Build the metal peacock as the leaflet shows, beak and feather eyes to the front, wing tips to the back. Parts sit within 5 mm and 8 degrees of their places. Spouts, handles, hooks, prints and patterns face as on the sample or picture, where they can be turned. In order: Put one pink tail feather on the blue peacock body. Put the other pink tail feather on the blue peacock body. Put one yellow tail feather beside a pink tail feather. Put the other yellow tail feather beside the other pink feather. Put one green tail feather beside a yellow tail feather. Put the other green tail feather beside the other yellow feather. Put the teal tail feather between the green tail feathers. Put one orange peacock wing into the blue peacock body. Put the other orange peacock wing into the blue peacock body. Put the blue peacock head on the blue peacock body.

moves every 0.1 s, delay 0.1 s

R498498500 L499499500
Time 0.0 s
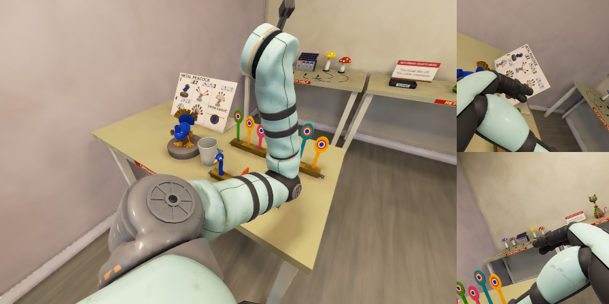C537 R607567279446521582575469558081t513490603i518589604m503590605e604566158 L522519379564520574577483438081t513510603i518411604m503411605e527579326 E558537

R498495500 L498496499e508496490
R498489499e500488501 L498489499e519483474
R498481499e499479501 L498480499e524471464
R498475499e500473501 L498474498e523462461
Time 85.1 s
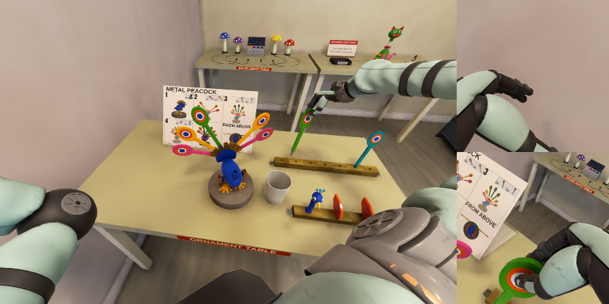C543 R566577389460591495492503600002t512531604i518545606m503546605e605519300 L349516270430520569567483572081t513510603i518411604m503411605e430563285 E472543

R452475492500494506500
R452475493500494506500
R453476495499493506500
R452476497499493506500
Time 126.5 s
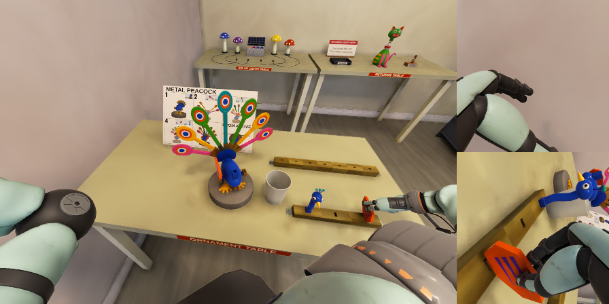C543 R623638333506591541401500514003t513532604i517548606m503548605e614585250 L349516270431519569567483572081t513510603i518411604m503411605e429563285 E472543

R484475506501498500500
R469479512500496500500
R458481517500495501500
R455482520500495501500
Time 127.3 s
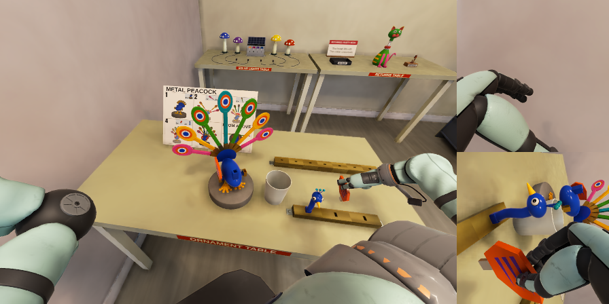C543 R597622345502591542400501504003t513532604i517548606m503548605e617579256 L349516270430520569567483572081t513510603i518411604m503411605e429563285 E472543

R455481520501495500500
R455481520500495500500
R455481520500495501500
R455481520500494501500
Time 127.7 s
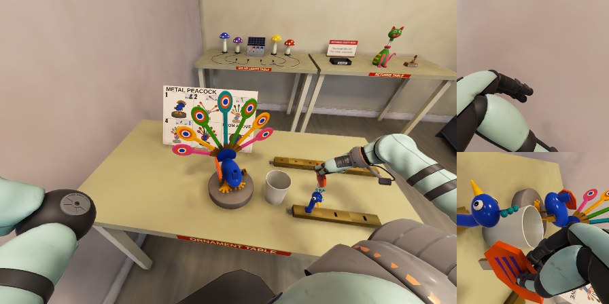C543 R575613355499591542400501495003t513532604i517548606m503548605e618575274 L349516270430520569567483572081t513510603i518411604m503411605e429563285 E472543

R455482519500494500500
R454483518501495500500
R453484516501495501500
R452485514501494501500
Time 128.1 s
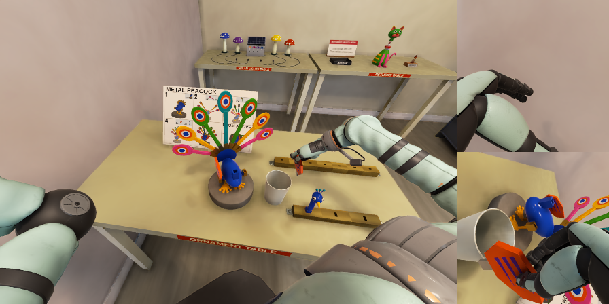C543 R555607364496591542401501487003t513532604i517548606m503548605e615570291 L349516270430520569567483572081t513510603i518411604m503411605e429563285 E472543

R451486513500494501500
R450489511500494501500
R449493508501494500500
R448496504501494500500t500512496i500491496e472511533
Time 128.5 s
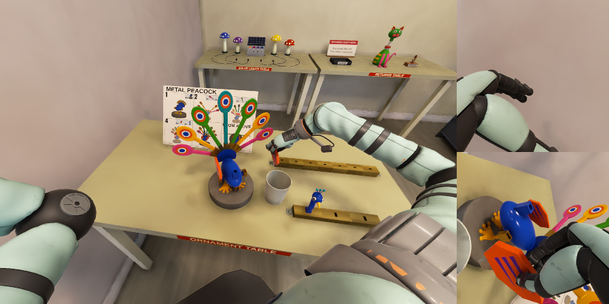C543 R533602370492591541402501478003t513532604i517548606m503548605e606569308 L349516270430520569567483572081t513510603i518411604m503411605e429563285 E472543

R452502499500495501500e472516527
R458509495500496501500e475519519
R471514494501497501500
R486515496
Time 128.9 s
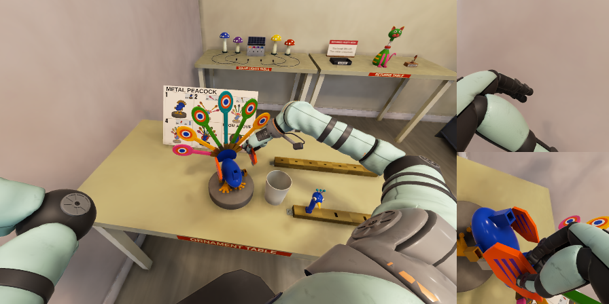C543 R514605369489591540404501472004t512531604i518547605m503548605e596576316 L349516270430520569567483572081t513510603i518411604m503411605e430563284 E472543

R496511497
R500504498500500500500
hold
hold
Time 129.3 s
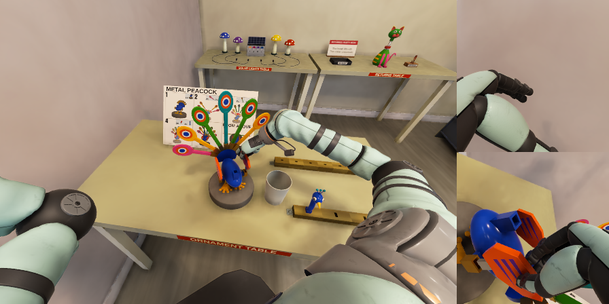C543 R512610369488591540404501471004t512531604i518547605m503548605e595578316 L349516270430519569567483572081t513510603i518411604m503411605e429563285 E472543

hold
hold
hold
hold
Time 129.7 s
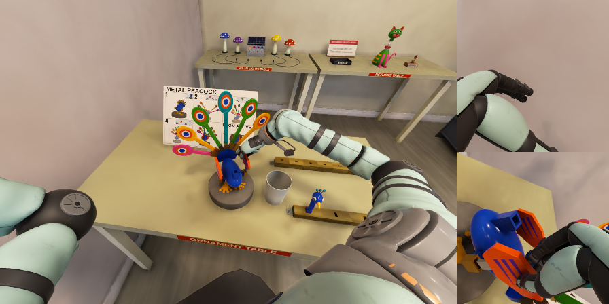C543 R512610369488591540404501471004t512531604i518547605m503548605e595578316 L349516270431520569567483572081t513510603i518411604m503411605e430563285 E472543

R500498497
Rt502513496i499493498m501495498
hold
R499498499
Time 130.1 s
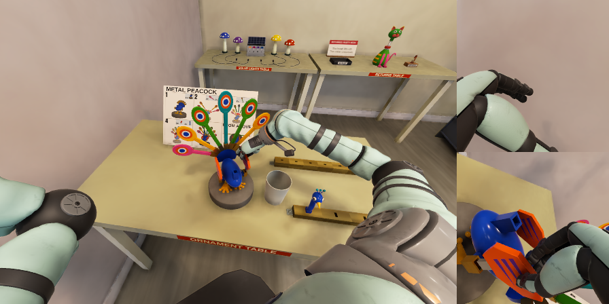C543 R512610369488591540404501471004t512532605i518548605m503548605e595578316 L349516270431520569567483572081t513510603i518411604m503411605e429563285 E472543

hold
R499499499500501502500
R499500499501502503500
R499501499501502503500
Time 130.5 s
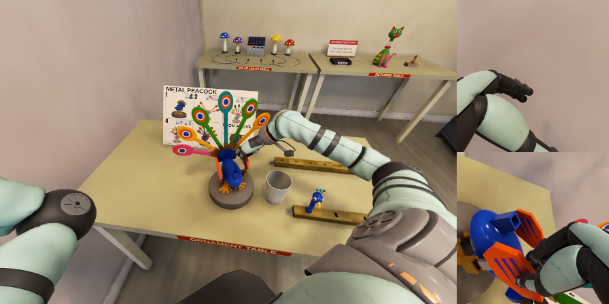C543 R512610369487590541404498472004t512532605i518548605m504548605e595579315 L349516270431520569567483572081t513510603i518411604m503411605e430563285 E472543

R499502499501502502500
R500501499501501501500
hold
hold
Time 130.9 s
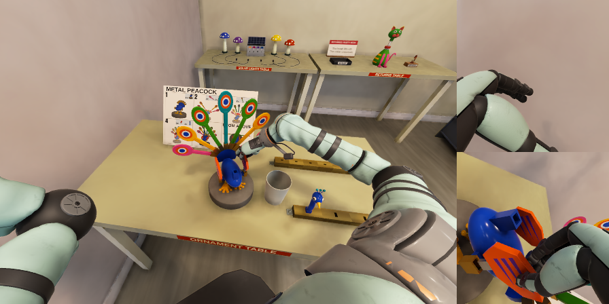C543 R512611369485590542404497474004t512532605i518548605m504548605e596580314 L349516270431520569567483572081t513510603i518411604m503411605e429563285 E472543

hold
R500500498
R501502498
R500504498
hold
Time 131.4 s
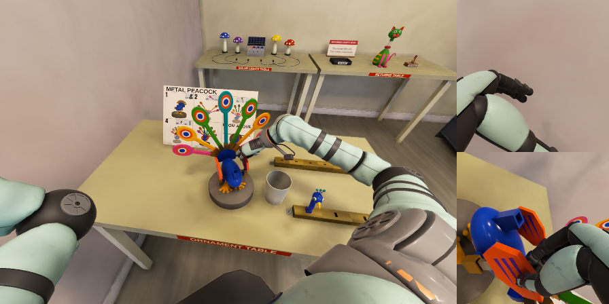C543 R512612369485590542404496474004t512532605i518548605m504548605e596581313 L349516270431520569567483572081t513510603i518411604m503411605e430563285 E472543

hold
hold
R500502499499499500500
R500507499499498500500
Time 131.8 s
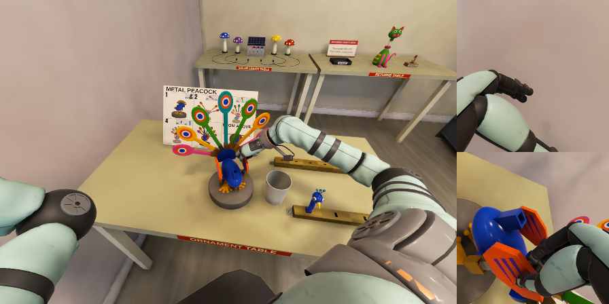C543 R512613369485590541404496473004t512532605i518548605m504548605e595582313 L349516270431520569567483572081t513510603i518411604m503411605e430563285 E472543

R499508499499497500500
R499506499498498499500
R500502499499499499500
hold
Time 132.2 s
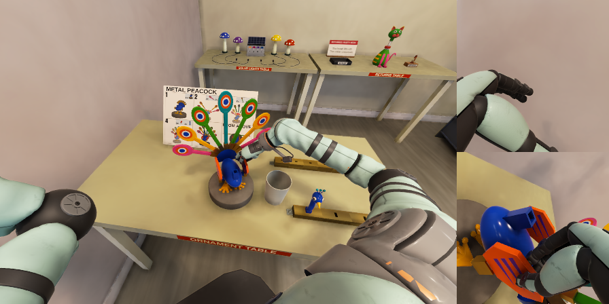C543 R512617369484591539405496470003t512532605i518548605m504548605e594583314 L349516270431520569567483572081t513510603i518411604m503411605e430563285 E472543

R500499498
hold
Rt502510496i500493497m500496498
Rt501503499i500498499m500499499
